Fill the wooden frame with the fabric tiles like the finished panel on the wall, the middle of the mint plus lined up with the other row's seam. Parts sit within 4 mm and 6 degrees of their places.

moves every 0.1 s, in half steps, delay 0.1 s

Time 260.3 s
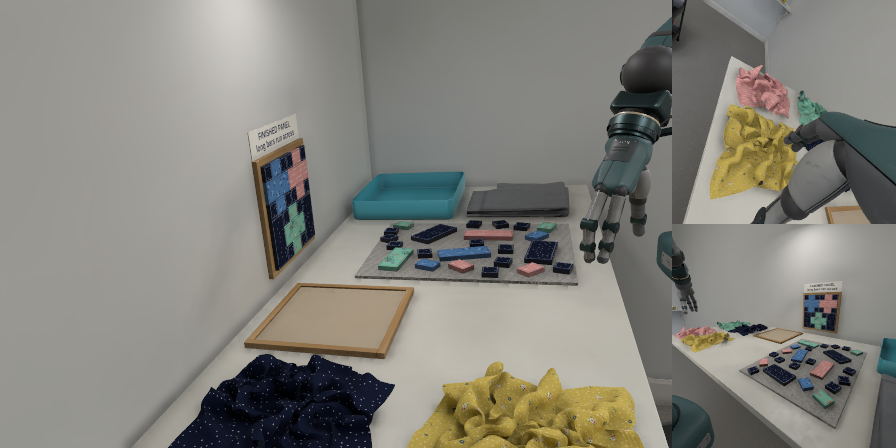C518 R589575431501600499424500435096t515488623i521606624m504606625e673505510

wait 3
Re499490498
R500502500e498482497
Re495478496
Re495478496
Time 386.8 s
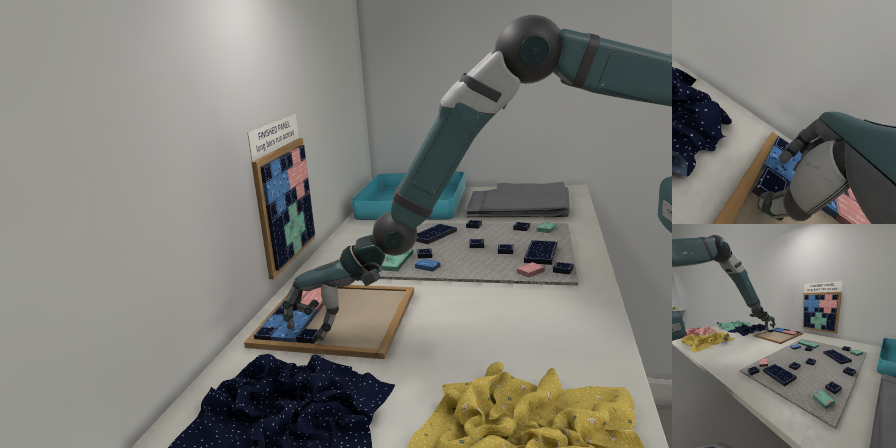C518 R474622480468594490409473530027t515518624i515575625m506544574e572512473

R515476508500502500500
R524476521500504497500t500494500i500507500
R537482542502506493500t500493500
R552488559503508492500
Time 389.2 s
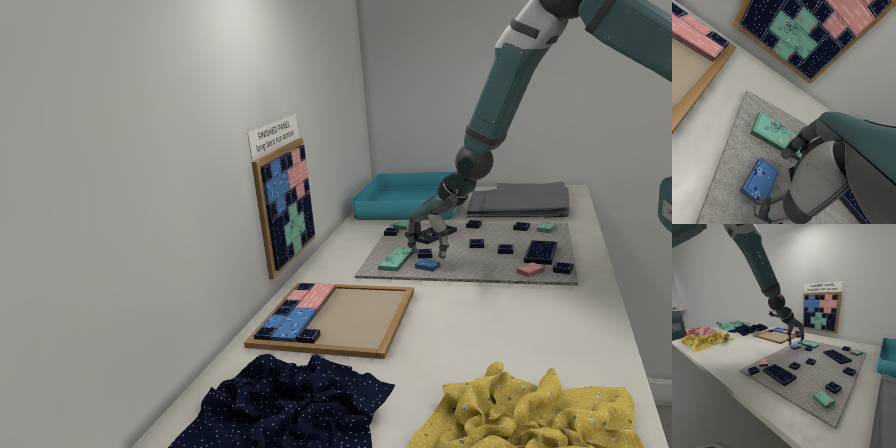C518 R540619552500600500424500565037t515511624i515582625m506544574e599491506

hold
hold
hold
R496504495
R492510491500498500500
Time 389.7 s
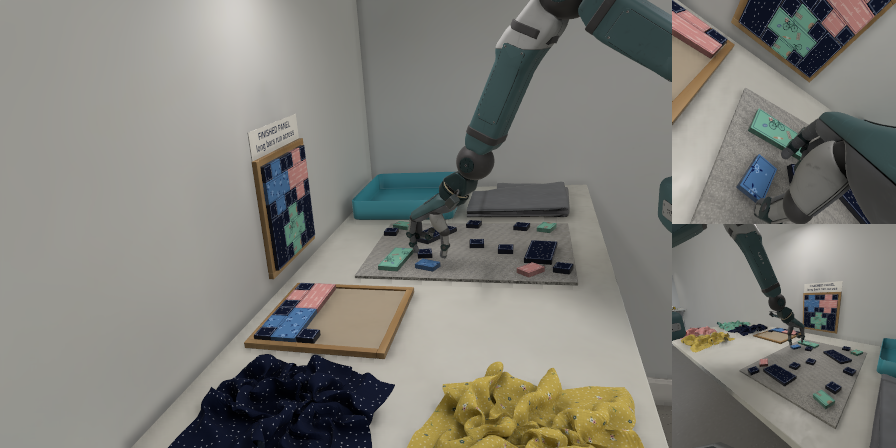C518 R540619552500600500424500565037t515511624i515582625m506544574e599491506

R492520491
R495528494500498500500
R497526497
R499516498
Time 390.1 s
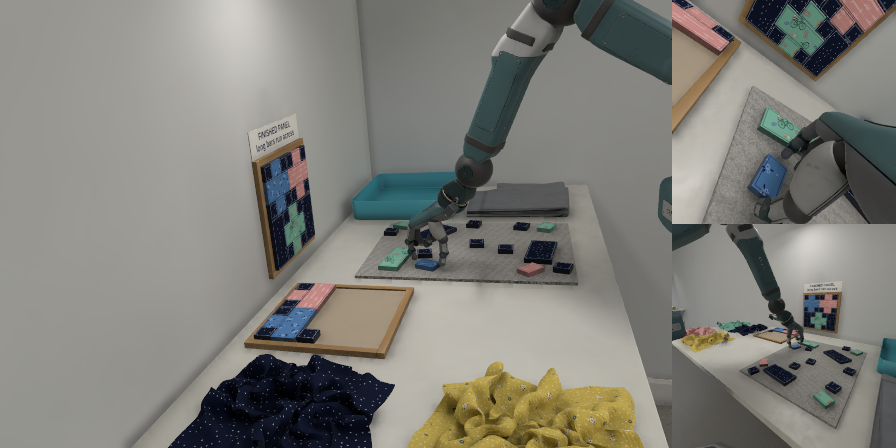C518 R539624550500600500423500564037t515511624i515582625m506544574e597494507

hold
R500502500
Rt500505500i500495500
R500500500
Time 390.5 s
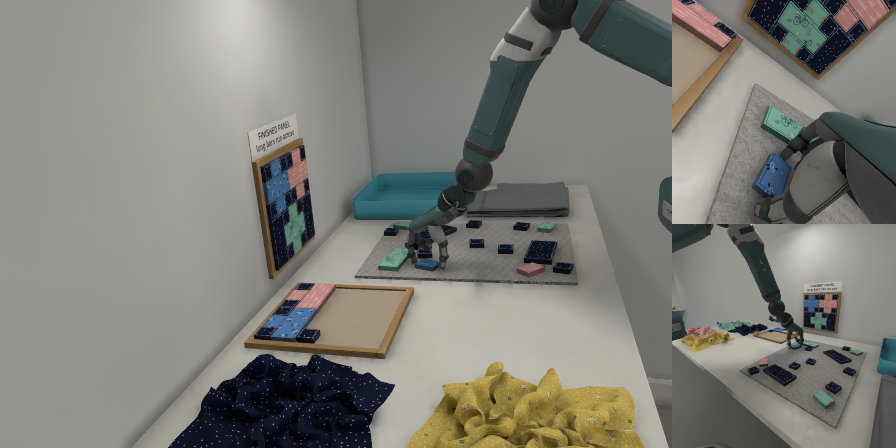C518 R539625550500600500423500564036t515512624i515581625m506544574e596495508

Ri500495500
Rt500504500i500495500
Rt500504500
Rt500499500i500500501
Rt500501500i500499500m500500499
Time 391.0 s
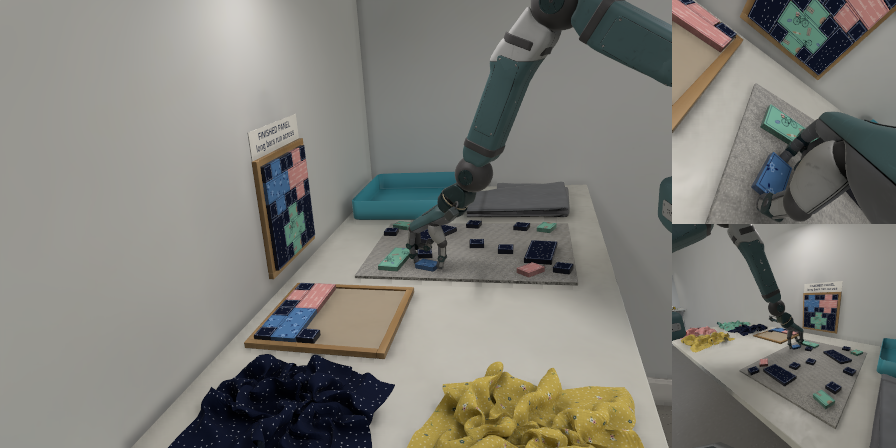C518 R539625550500600500423500564029t515516625i515577626m506544574e596495507

R500500500498504501500t500502500i500497500m500500498
R500500500495508504500
R501500502494512505500m500500498
R503500503491518508500
R504500502488524513500
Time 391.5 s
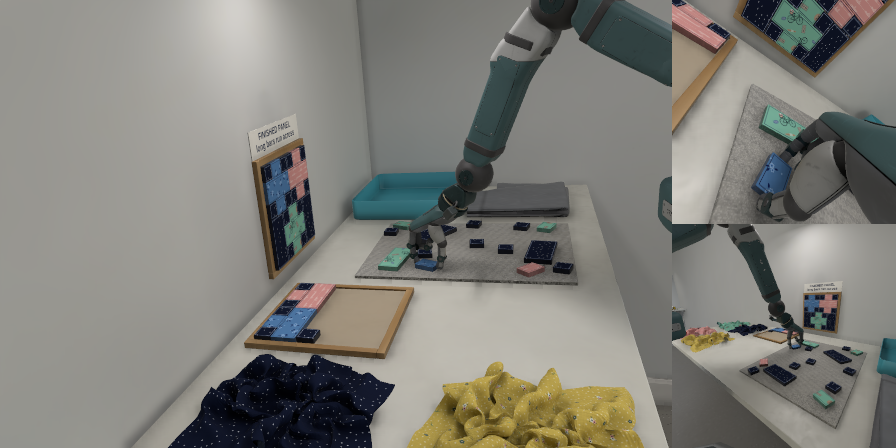C518 R539625550497600497427500568029t515516625i515576626m506544572e596495508

R504500502486528515500
R504500502486530518500
R504500502486530518500
R504502502487530519500
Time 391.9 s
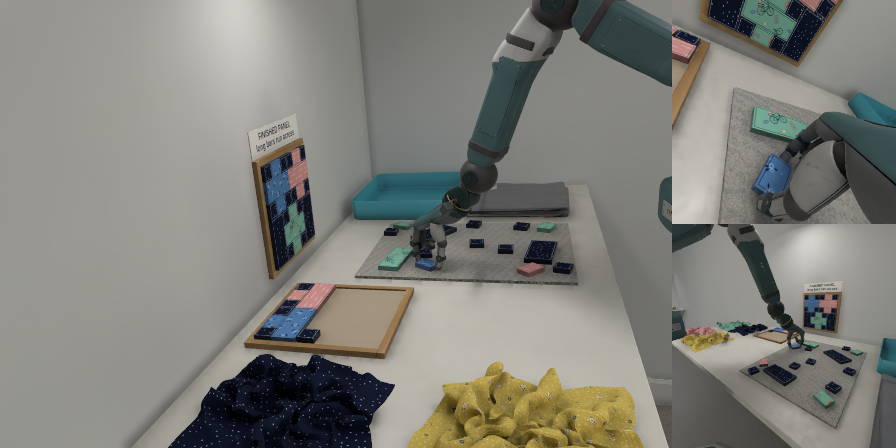C518 R539625550484598489442500582029t515516625i515576626m506544572e597495509

R504502502489528521500
R506502500490528522500
R506502500489528523500
R506502500490528525500
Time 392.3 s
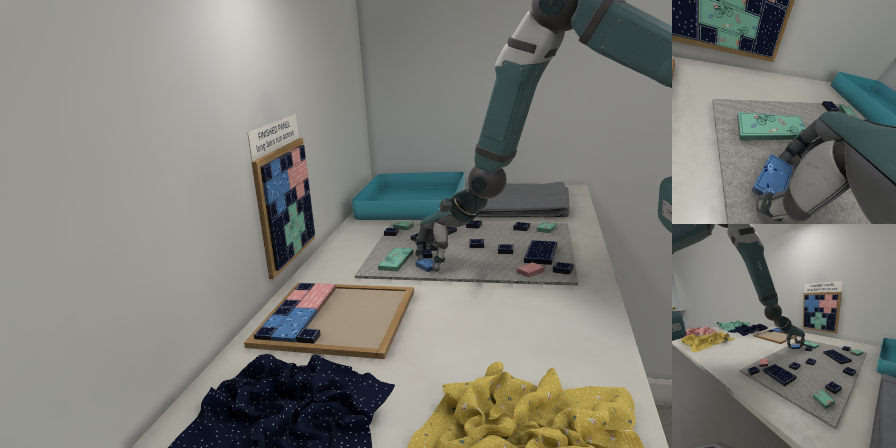C518 R539625550467593486460500592029t515516625i515576626m506544572e597496510

R506504500491526526500
R506504500493524528500
R504502499494522529500
R506504498494522529500
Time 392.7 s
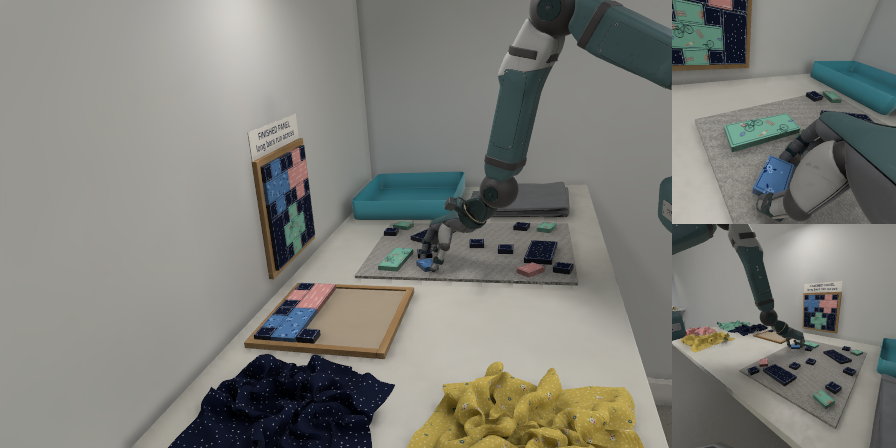C518 R539625551448584488478500598029t515516625i515576626m506544572e596499511

R506504498495520531500
R504504499495518531500
R504504499497516530500
R504504499498512525500
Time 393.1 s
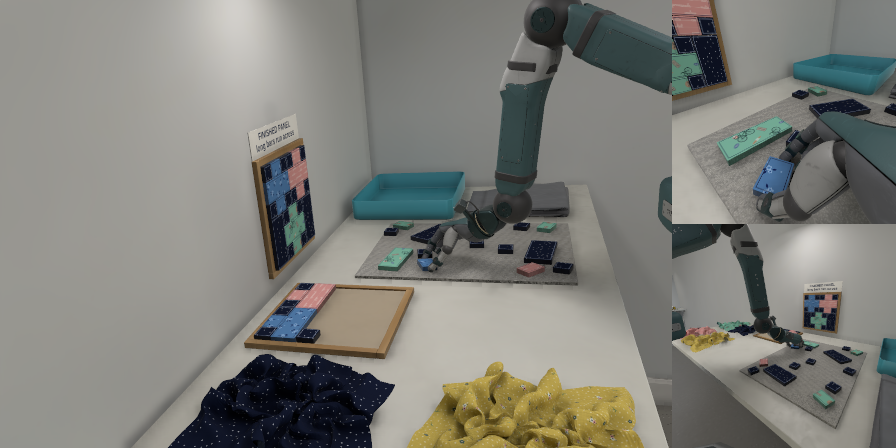C518 R540625550429571494492500600029t515516625i515576626m506544572e594504514

R504504499500508521500
R502504499500506516500
R500502500501504510500
Rt500501500i500499500
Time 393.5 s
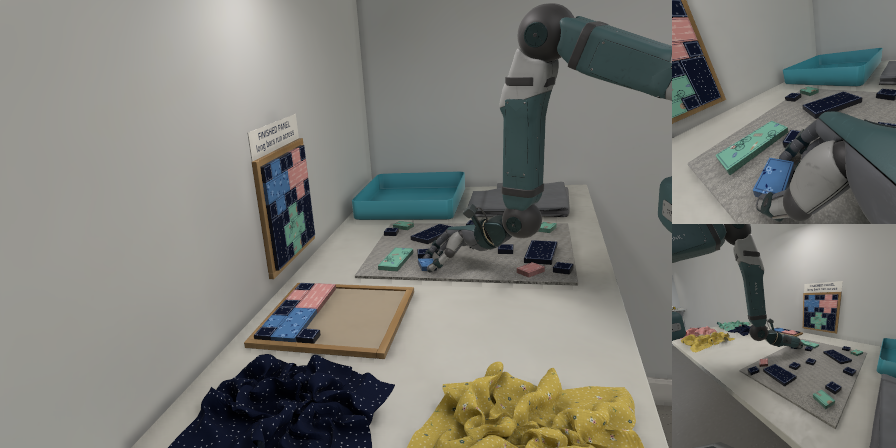C518 R540625550420560498498500600029t515516625i515576626m506544572e592509515

Rt500499500i500501500
Rt500497500i500503500
Rt500494500i500506500
Ri500507500m500500501
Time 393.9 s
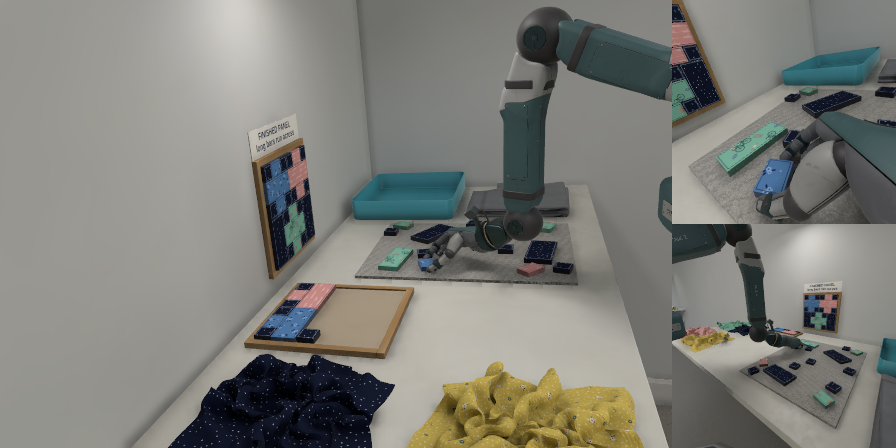C518 R540625550420560499498500600031t515514625i515578626m506544572e592509515

Rt500497500i500504500m500500502
hold
hold
Rt500501500m500500501
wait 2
R500486500499500498500
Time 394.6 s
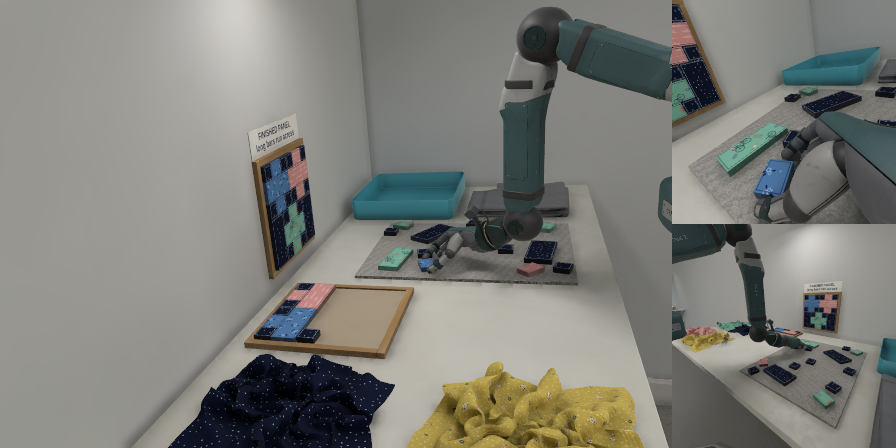C518 R540625550420560499498500600037t515511625i515583626m506544574e592509515

R500474500500498494500
R498470501501494486500
R497474500501490477500t500504500i500496500
R496482501500486470500
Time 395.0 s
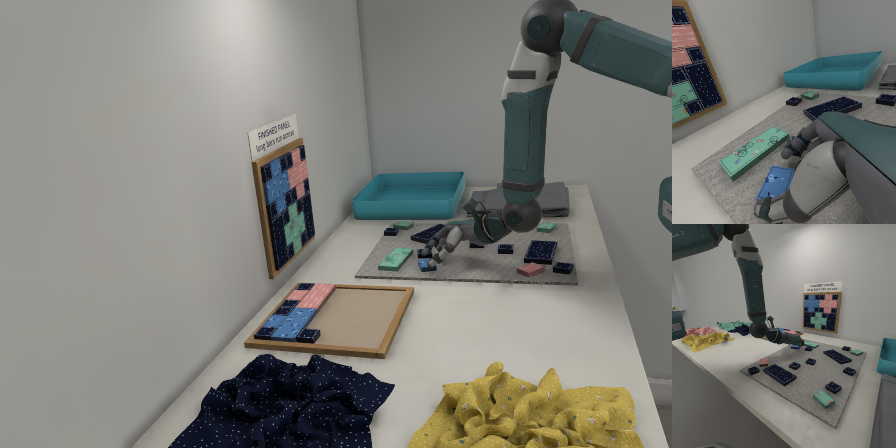C518 R540621550424565497496500600037t515511625i515583626m506544574e595501513

R496488501502482466500i500496500
R496492501505480466500t500499500i500499500
R494494500506478468500t500503499i501495499m500500499
R494496500506476468500t500503500i500498500m500500501
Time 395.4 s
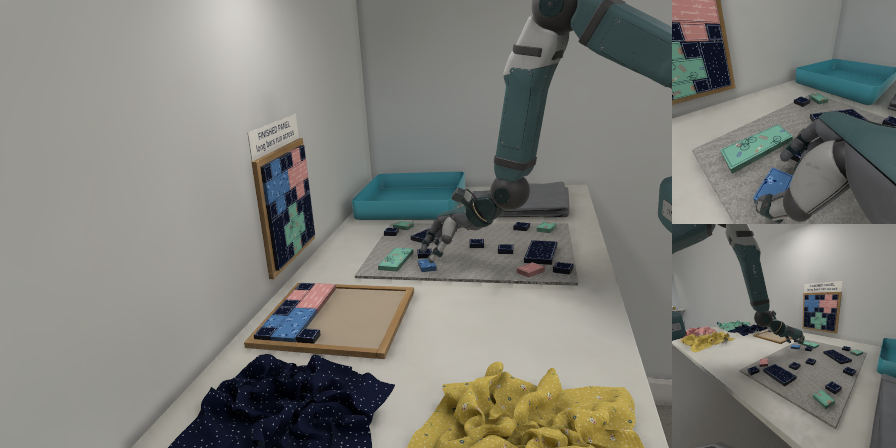C518 R540619550442581490483500599032t515514625i515579626m506544574e598495509

R493496501508474469500t501505499i501495499m500500499
R496498501509474471500t500499500i500500501m500500501
R496498501510472472500t499500500i500501500
R494498500512470474500t500499500
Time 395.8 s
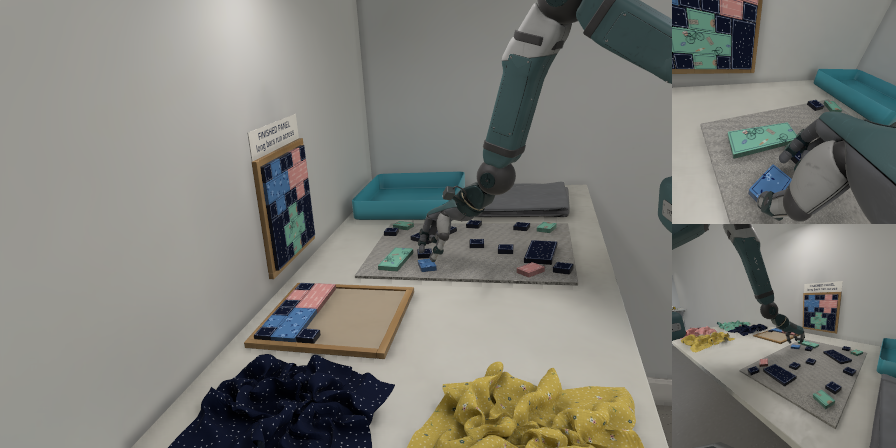C518 R540619550463592486465500594027t515517624i515575626m506543574e599492508

R493498498510470475500
R496498498511470477500
R496498498514470480500
R496498498515468481500
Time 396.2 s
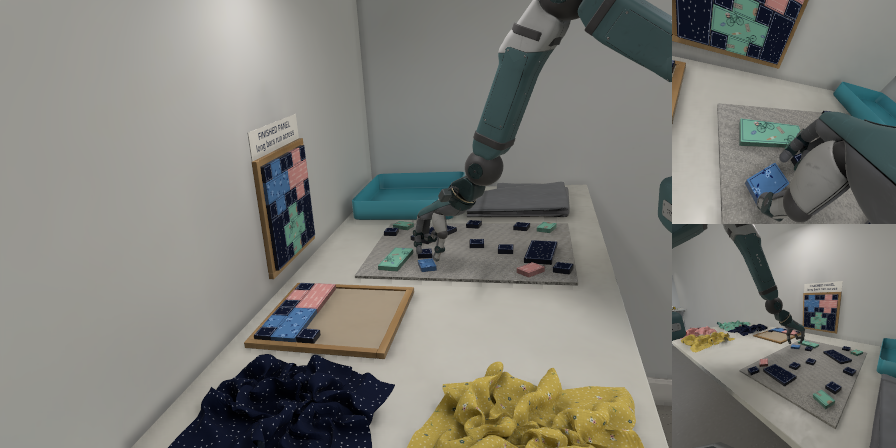C518 R539619550482598488445500584028t515517624i515577625m506544575e599491507

R495498497515468481500
R496498498515468481500
R496498498515468484500
R496500495517468485500
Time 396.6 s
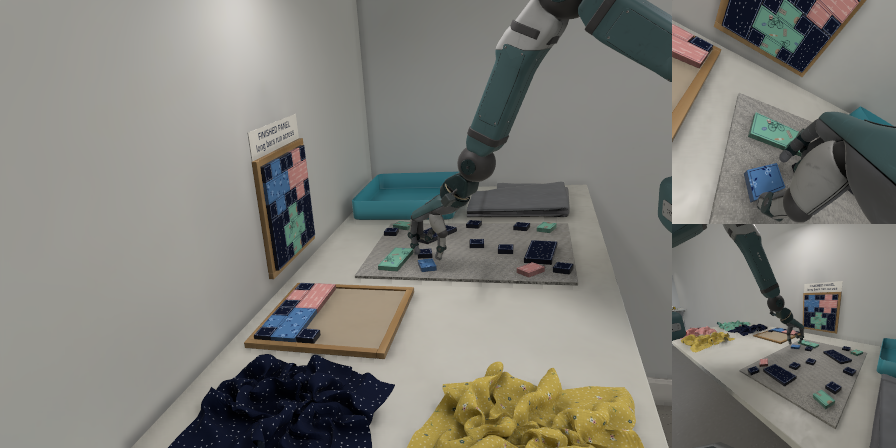C518 R539619550497600497427500569028t515517624i515577625m506544575e599491506

R498500494518468487500
R499500496521466487500
R499500496521466487500
R499500496520468490500
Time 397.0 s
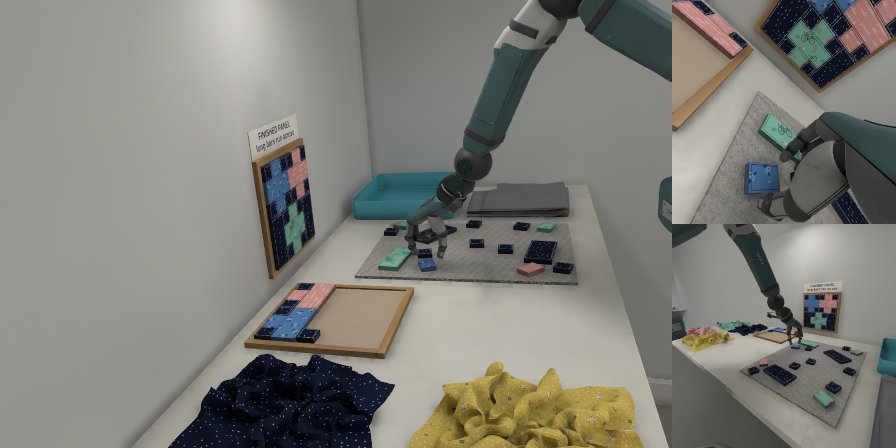C518 R539619550506599511413500549028t515517624i515577625m506544575e598491505

R499500496522470491500
R499500496522468491500
R499502496525468492500
R499502496524470494500
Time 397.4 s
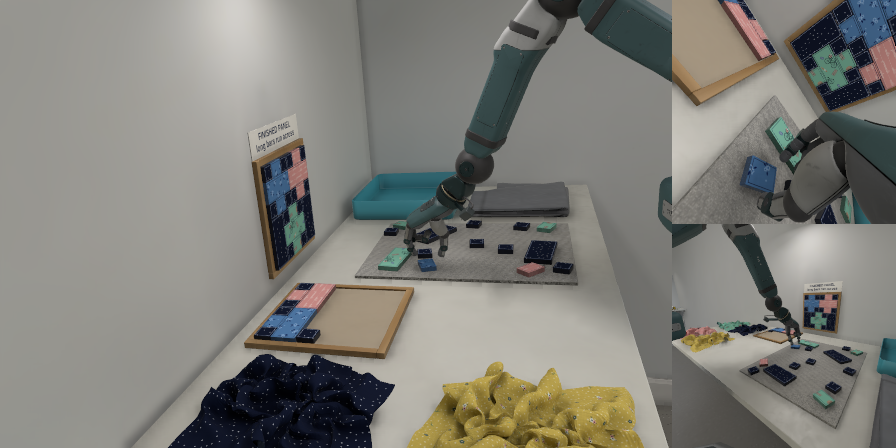C518 R539619550508596528404500528028t515517624i515577625m506544575e597491504

R500502494524474494500
R500500494521478497500
R502502496517482498500
R500502497513488499500
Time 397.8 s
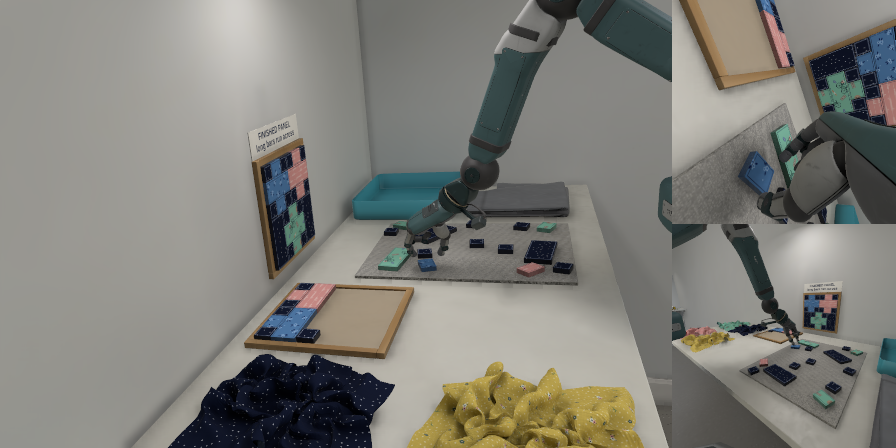C518 R539619549505589545401500511028t515517624i515577625m506544575e596491503

R500500500509492498500
R500500500504496499500
hold
hold
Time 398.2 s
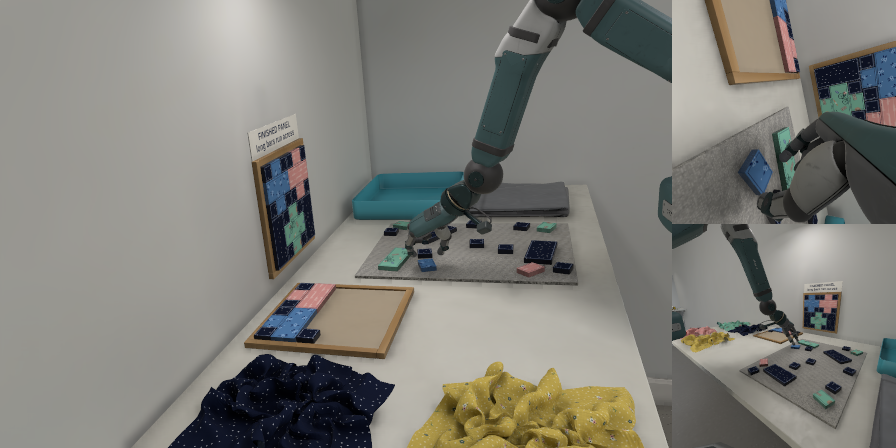C518 R539619550503587550400500505028t515517624i515577625m506544575e596491503

hold
R499506498503498500500
R499514498
R499522498503498500500
R499526498
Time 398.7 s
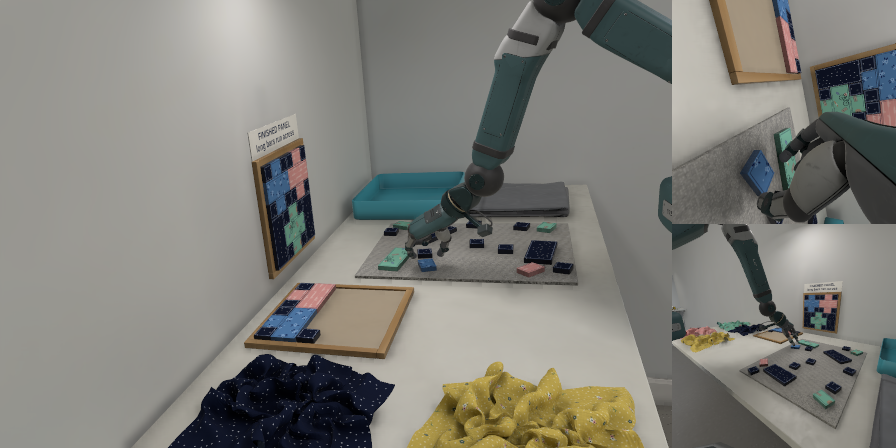C518 R539621549502586551400500504028t515517624i515577625m506544575e595493504

R499522498
R500516500
hold
R500502500
